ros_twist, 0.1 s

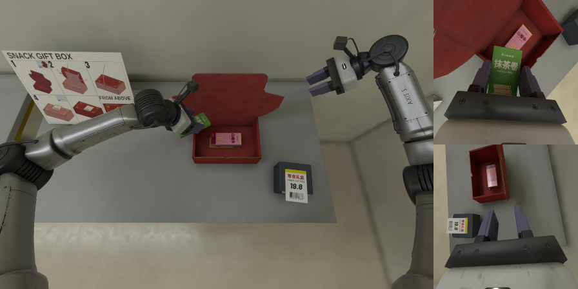R 596 -300 280, 0 74 -67, 100 0 0, 34. L 511 76 205, 25 -50 -83, -85 -52 6, 54. Head 0 69. Camera 216 0 751, 36 0 -93, 0 -100 0

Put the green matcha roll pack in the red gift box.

right_twist: {linear: {x: 0.000, y: 0.000, z: 0.000}, angular: {x: 0.00, y: 0.00, z: 0.00}}
right_gripper: {position: 0.034}
left_twist: {linear: {x: -0.022, y: -0.132, z: -0.021}, angular: {x: -0.16, y: -0.12, z: -0.71}}
left_gripper: {position: 0.048}
head: {pan: 0.00, tilt: 0.00}
